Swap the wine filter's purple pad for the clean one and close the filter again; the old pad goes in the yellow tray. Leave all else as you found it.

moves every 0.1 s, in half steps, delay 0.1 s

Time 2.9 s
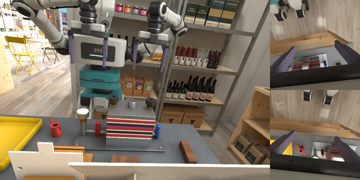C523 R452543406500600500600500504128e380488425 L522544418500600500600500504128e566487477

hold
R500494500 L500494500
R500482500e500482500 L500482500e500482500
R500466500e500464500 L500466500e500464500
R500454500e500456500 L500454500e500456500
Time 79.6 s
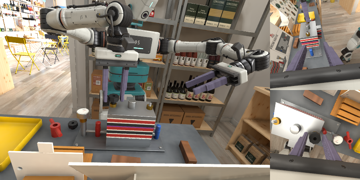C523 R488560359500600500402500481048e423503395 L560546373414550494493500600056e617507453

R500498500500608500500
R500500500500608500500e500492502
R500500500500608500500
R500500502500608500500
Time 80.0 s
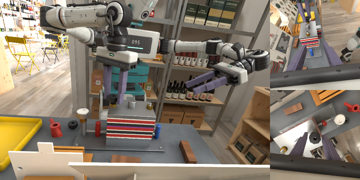C523 R488560358500600500420500560048e423500395 L560546373414550494493500600056e617507452

R500500500500610500500e499488504
R500500500500610500500
R500500500500608500500
R500500500500608500500e504488503
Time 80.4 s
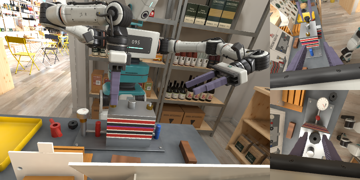C523 R488560359500600500502500600048e423498396 L560546373414550494493500600056e617507452

R500500500502608500500
R500500500502608500500e504488503
R500500500500608500500
R500500500500608500500
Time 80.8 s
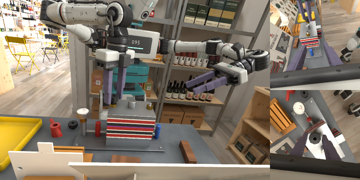C523 R488560359500600500568500573048e423496396 L560546373414550494493500600056e617507453

R500500500500608498500e499488504
R500500500500608500500
R500500500500608500500e503484505
R500500500500608500500
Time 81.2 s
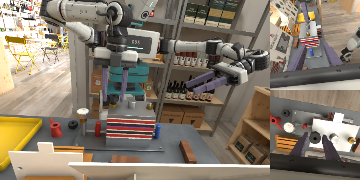C523 R488560359500600500599500488048e424493397 L560546373414550494493500600056e617507452

R500498500500608500500
R500500500500608500500e505484505
R500500500500610500500
R500498500500610500500
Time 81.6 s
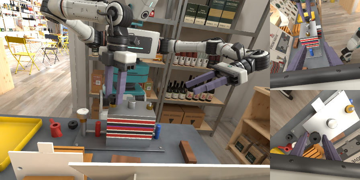C523 R488560359500600500566500424048e424490398 L560546373414550494493500600056e617507452

R500500500500600498460e501484506
R500500500498560500460
R500500500500518500460
R500500500
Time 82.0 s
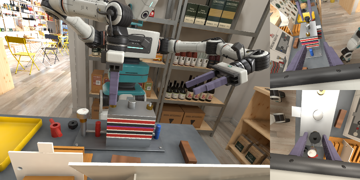C523 R488560359500600500503500400048e425487399 L560546373414550494493500600056e617507452

R500500500500492500463
R500500500500454500500
R500500500500412500500
R500500500500394500500e497514495
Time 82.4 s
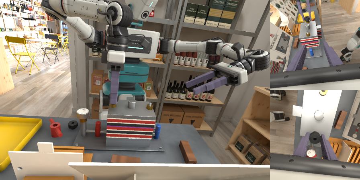C523 R488560359500600500527500404036e424489399 L560546373414550494493500600056e617507452

R500500500500392500500
R500500500500392500500
R500500500500392500500e497512495
R500500500500392500500
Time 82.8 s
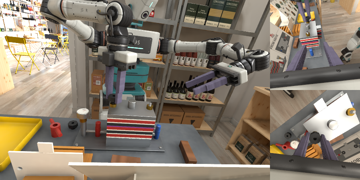C523 R488560359500600500589500455036e424492397 L560546373414550494493500600056e617507452

R500500500500392500500
R500500500500392500500e498510498
R500500500500392500500
R500500500500392500500
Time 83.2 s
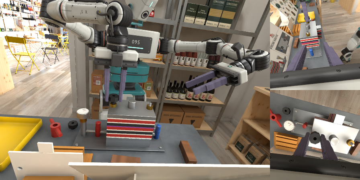C523 R488560359500600500593500536036e423495397 L560546373414550494493500600056e617507452

R500500500500392500500e498508498
R500500500500392500500
R500500500500392500500
R500500500500392500500e498506500
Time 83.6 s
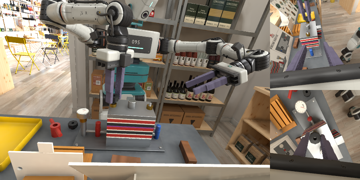C523 R488560359500600500546500589036e423497396 L560545374414550494493500600056e617507452

R500500500500392500500
R500500500500392500500
R500500500500392500500e498510498
R500500500500390500500
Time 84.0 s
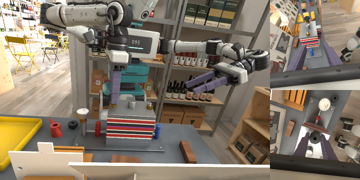C523 R488559359500600500455500589036e423500395 L560546373414550494493500600056e617507453

R500500500500390500500e498506500
R500500500500392500500
R500500500500392500500
R500500500500392500500e498506500
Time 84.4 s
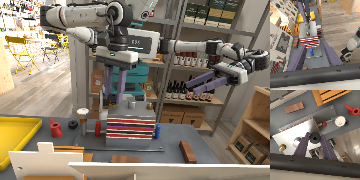C523 R488559359500600500407500536036e423501395 L560546373414550494493500600056e617507452

R500500500500392500500
R500500500500392500500
R500500500500400500512e498504500
R500500500500438500500
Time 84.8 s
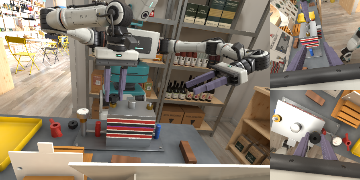C523 R488559359500600500410500455036e423503395 L560546373414550494493500600056e617507453

R500500500500478500500
hold
R500500500500500500500
hold
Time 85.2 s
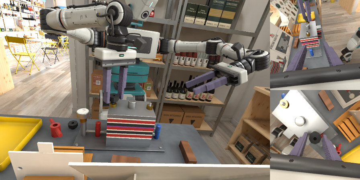C523 R488559359500600500426500432048e423503395 L560546373414550494493500600056e617507452

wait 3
R500500500500546500500
R500500500500592500500
R500500500500606500500e500492502
R500500500500608500500
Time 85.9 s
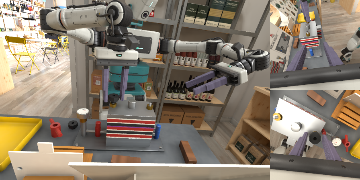C523 R488559359500600500404500471048e423503395 L560546373414550494493500600056e617507452

R500500500500610500500e497490504
R500500500500610500500
R500500500500608500500
R500500500500608500500e499488504
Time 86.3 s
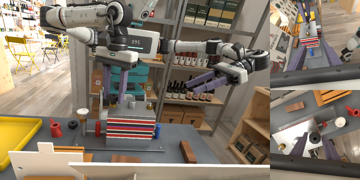C523 R488559359500600500421500561048e423501395 L560546373414550494493500600056e617507452

R500500500500608500500
R502498500500608500500
R500500500500608500500e499488504
R500500500500608500500
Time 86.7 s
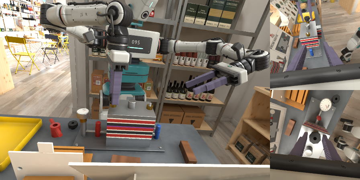C523 R488559359500600500481500598048e423499395 L560546373414550494493500600056e617507453

R500500500500608500500
R500500500500608498500e500490502
R500500500500608498500
R498500502502610500500
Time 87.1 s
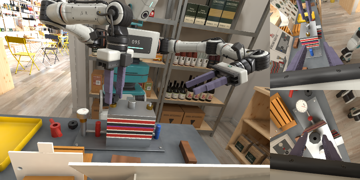C523 R488559359500600500568500573048e423496396 L560546373414550494493500600056e617507452

R500500500502610500500e503486505
R500500498500608500500
R500500500500608500500
R500500502500608500500e501486504
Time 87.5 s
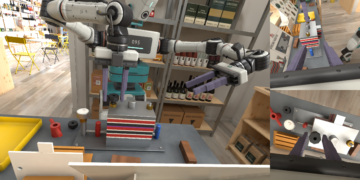C523 R488559358500600500600500508048e423494397 L560546374414550494493500600056e617507452

R500500500500608500500
R502498500500608500500
R500500500500608500500e503484507
R500500500500608498500
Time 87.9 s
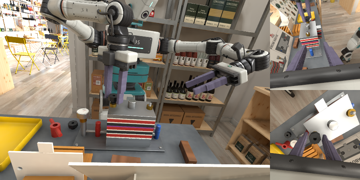C523 R488559359500600500573500431048e424492398 L560546373414550494493500600056e617507452

R500500500500608500500
R500500500500600500460e503484507
R500500500500560500460
R500500502500520500460
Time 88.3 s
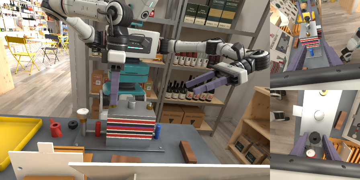C523 R488559358500600500505500400048e425488399 L560546373414550494493500600056e617507452

hold
R500500500500490500463
R500500500500452500500
R500500500500412500500e495512497
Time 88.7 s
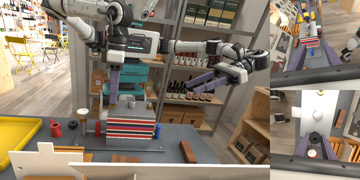C523 R488559359500600500518500402037e425489399 L560546374414550494493500600056e617507452

R500500500500394500500
R500500500500392500500
R500500500500392500500e495512497
R500500500500392500500
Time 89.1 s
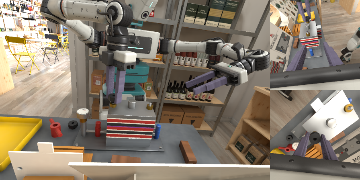C523 R488559359500600500578500438037e424491398 L560546373414550494493500600056e617507452

R500500500500392500500
R500500500500392500500e498508498
R500500500500392500500
R500500500500390500500
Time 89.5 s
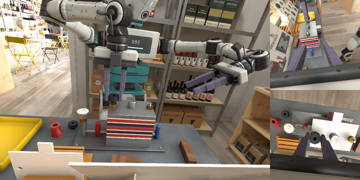C523 R488559359500600500599500516037e423494397 L560546373414550494493500600056e617507452

R500500500500390500500e498510498
R500500500500392500500
R500500500500392500500
R500500500500392500500e498508498
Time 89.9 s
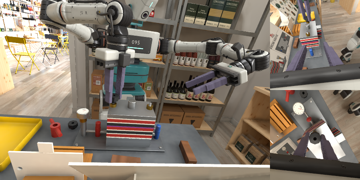C523 R488559359500600500554500584037e423496396 L560546373414550494493500600056e617507452

R500500500500392500500
R500500500500392500500
R500500500500390500500e500506498
R500500500500390500500
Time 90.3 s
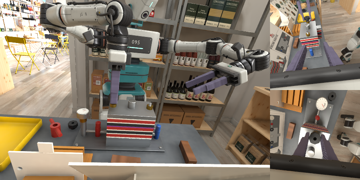C523 R488559358500600500474500596037e423499396 L560546373414550494493500600056e617507452

R500500500500392500500
R500500500500392500500
R500500500500392500500e498504500
R500500500500392500500
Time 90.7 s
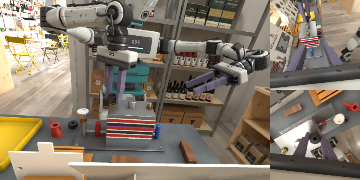C523 R488559358500600500411500545037e423501395 L560546373414550494493500600056e617507452

R500500502500392500500
R500500502500390500500e498506500
R500500500500390500500
R500498500500400500500
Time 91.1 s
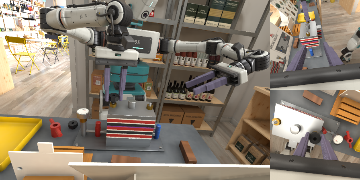C523 R488559359500600500407500463037e423502395 L560546373414550494493500600056e617507452

R500494500500438500500
R500490500
hold
R500496500500500500500
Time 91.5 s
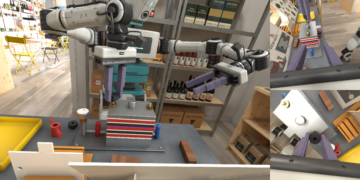C523 R488558359500600500427500431037e423503394 L560546373414550494493500600056e617507452

R500500500
hold
R500498500
R500484500
R497468504500502500500e501480504
R488466510500506500500e488480508
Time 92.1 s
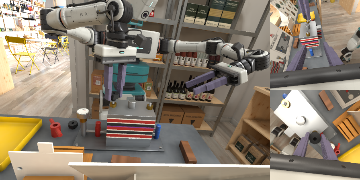C523 R488555359500600500427500431037e423501395 L560546373414550494493500600056e617507452

R476474519500510500500e473484511
R461492529500512500500
R449508536502516500500
R441518547502518500500
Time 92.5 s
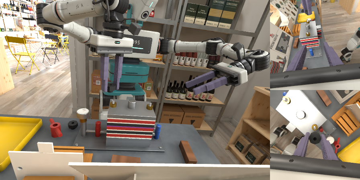C523 R483551363500600499423499436037e417499397 L560546373414550494493500600056e617507452

R434526552502520500500
R434540552502522500500
R439554547502522500500
R454572535502522500500
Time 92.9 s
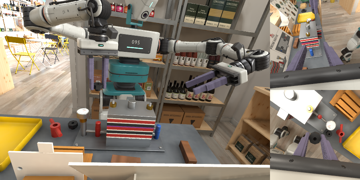C523 R467559375500600499413500451037e397506405 L560546374414550494493500600056e617507452

R470586524502524500500e463528521
R485592513502524500500
R495592503500522500500
R498590500500520500500
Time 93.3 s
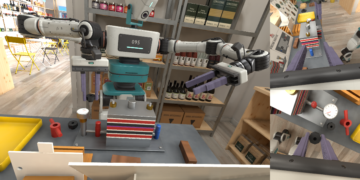C523 R461575379500600500406500466037e392511408 L560546373414550494493500600056e617507452

R500580500498518500500
R500568500498512500500
R500556500
R500542500500502500500
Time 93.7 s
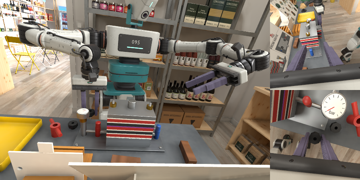C523 R461594379500600500402500478037e392518407 L560546373414550494493500600056e617507452

R500530498500502500511
R500514498
hold
hold
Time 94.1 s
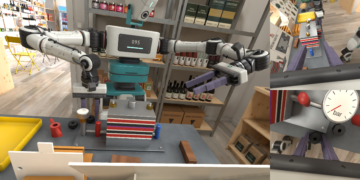C523 R461600379499600500402500479048e393521407 L560546373414550494493500600056e617507453

hold
hold
R500480502e496484501
R500458502
R500440500
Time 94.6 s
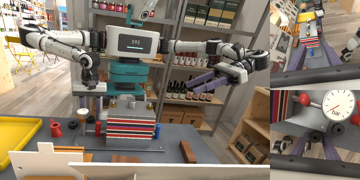C523 R461597379500600500402500479048e392520407 L560546373414550494493500600056e617507452

R500428500500500500504
R500416500500502500500
R500406500500506500500
R502400498500508500500e508458500
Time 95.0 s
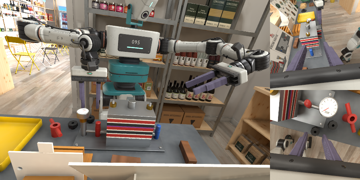C523 R461580379500600500402500481048e391514408 L560546373414550494493500600056e617507452

R507400497502508500500
R525408489502508500500
R547424479502508500500
R570450470500508500500
